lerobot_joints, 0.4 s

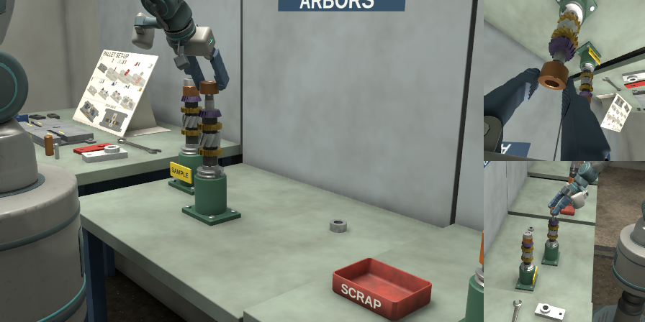R joints -10 5 133 72 20 -96, 501 162 316, 49 41 -77, -65 76 0, 42. Torso joints 193. Base. Camera -21 -1020 473, 45 85 -26, 88 -47 0
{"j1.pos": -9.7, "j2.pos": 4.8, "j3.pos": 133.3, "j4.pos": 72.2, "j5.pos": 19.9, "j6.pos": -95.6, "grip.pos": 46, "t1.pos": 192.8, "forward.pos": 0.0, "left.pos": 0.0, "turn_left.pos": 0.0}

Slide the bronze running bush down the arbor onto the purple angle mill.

{"j1.pos": -10.0, "j2.pos": 7.4, "j3.pos": 134.7, "j4.pos": 82.8, "j5.pos": 18.5, "j6.pos": -106.9, "grip.pos": 35, "t1.pos": 192.9, "forward.pos": 0.1, "left.pos": -0.2, "turn_left.pos": 0.0}
